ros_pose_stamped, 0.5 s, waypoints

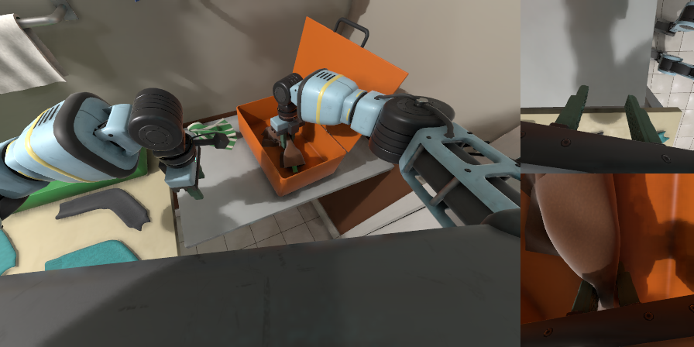R 625 -158 810, -9 -10 -99, 35 -93 6, 21. L 408 127 920, 1 0 -100, -100 -2 -1, 50. Base. Head -6 57. Camera 179 -7 1308, 54 -5 -84, -10 -99 0
right_pose: {position: {x: 0.6252, y: -0.1576, z: 0.8102}, orientation: {x: 0.982, y: 0.177, z: -0.056, w: 0.040}}
right_gripper: {position: 0.0213}
left_pose: {position: {x: 0.4084, y: 0.1269, z: 0.9195}, orientation: {x: -0.715, y: 0.700, z: -0.003, w: 0.002}}
left_gripper: {position: 0.0500}
base: {forward: 0.0000, left: 0.0000, turn_left: 0.000}
head: {pan: -0.101, tilt: 0.999}

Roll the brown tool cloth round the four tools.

right_pose: {position: {x: 0.6254, y: -0.1558, z: 0.8302}, orientation: {x: 0.981, y: 0.178, z: -0.034, w: 0.064}}
right_gripper: {position: 0.0170}
left_pose: {position: {x: 0.4084, y: 0.1270, z: 0.9194}, orientation: {x: -0.715, y: 0.700, z: -0.003, w: 0.002}}
